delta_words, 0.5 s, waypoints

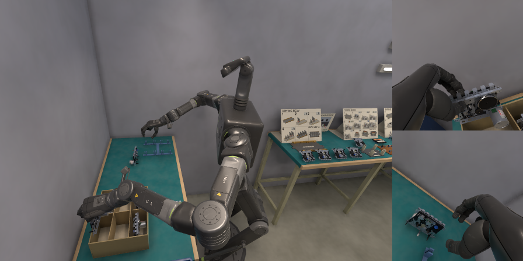R -268 712 1127, -34 94 2, -93 -33 -16, 41, tips 15 19 124, 24 75 126, 7 75 125, -10 40 66, -22 40 59. L -346 676 492, -34 93 17, 91 28 30, 10, tips 14 -35 124, 23 -57 125, 5 -62 126, -10 -43 56, -22 -42 51. Base. Camera 1686, 4 50 87, 100 -8 0

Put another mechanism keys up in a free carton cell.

R left 78 down 44 near 13 tipright 18 open 1t500500500i500500500m500500500r500500500l500500500 L left 1 down 18 near 1 tipaway 3 ccw 1 tipleft 1 close 10t503478492i498510496m500514493r500500500l501501501 B500500500
